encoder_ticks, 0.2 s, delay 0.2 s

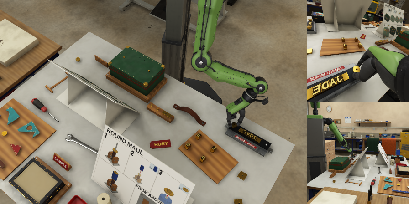R joints -5 33 86 -109 160, 288 -499 865, 14 -34 -93, -93 -38 0, 10, tips 15 29 124, 15 62 125, 6 45 63, -10 43 56. Torso joints 848. Base. Camera 139 -1359 2150, -16 56 -81, 96 27 -1
1993,2422,3031,808,3865,10,15,29,124,15,62,125,6,45,63,-10,43,56,848,0,0,2048

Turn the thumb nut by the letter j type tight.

1848,2484,3162,973,3649,15,15,25,125,16,67,125,6,44,63,-10,42,56,848,0,0,2048
